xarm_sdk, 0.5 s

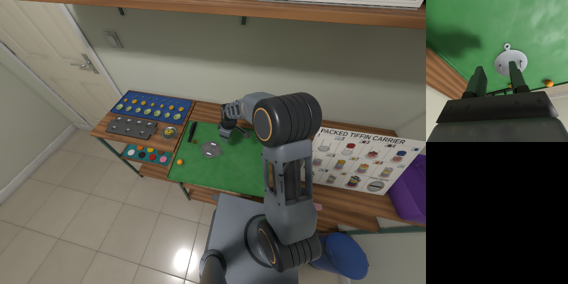R 466 227 132, 1 0 -100, -98 18 -1, 44. Base. Head 14 55. Camera 9 184 744, 55 14 -82, 25 -97 0
arm.set_servo_cartesian([466.1, 226.8, 131.8, -179.4, 0.1, -100.4])
arm.set_gripper_position(401)
base.move(0.0, 0.0, 0.0)
head.move(14.5, 55.5)

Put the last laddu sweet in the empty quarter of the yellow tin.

arm.set_servo_cartesian([388.9, 353.2, 103.0, -179.5, 0.5, -97.5])
